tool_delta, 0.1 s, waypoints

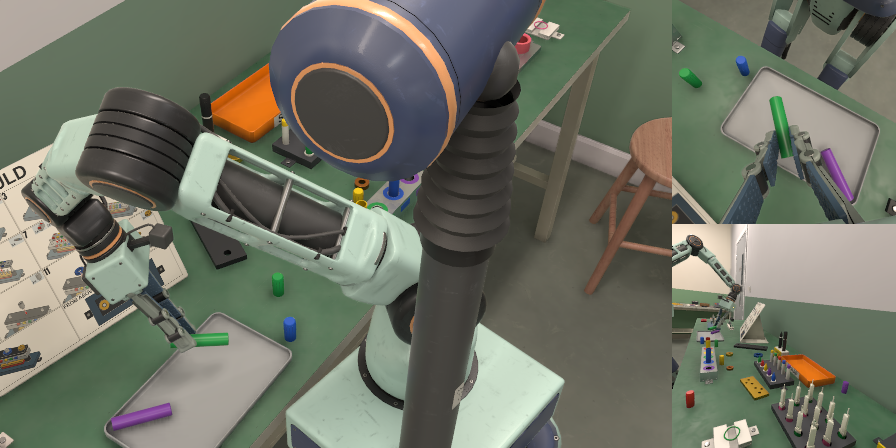R -216 960 748, 46 88 -11, 16 -20 -97, 17. Base. Camera 1051, 1 70 71, 100 -1 0

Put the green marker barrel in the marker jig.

R524479499499497482491 B500500500
